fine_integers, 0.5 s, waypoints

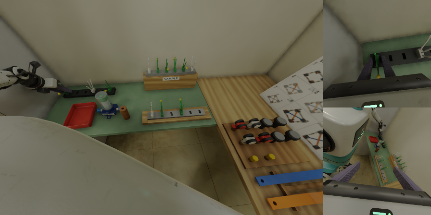R 268 -194 416, 17 80 -57, 92 8 39, 128. L 362 818 44, 47 27 -84, 50 -87 0, 34. Base. Head 24 51. Camera 139 31 529, 57 25 -78, 41 -91 0
26804,-19420,41617,-14981,-19861,-11770,12800,36226,81834,4423,-27822,-7390,-8219,3383,0,0,0,4202,8979

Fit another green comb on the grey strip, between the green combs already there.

26775,-19433,41616,-14975,-19863,-11767,12800,36550,82086,3822,-27798,-7385,-8222,0,-1,0,-4,4197,8978
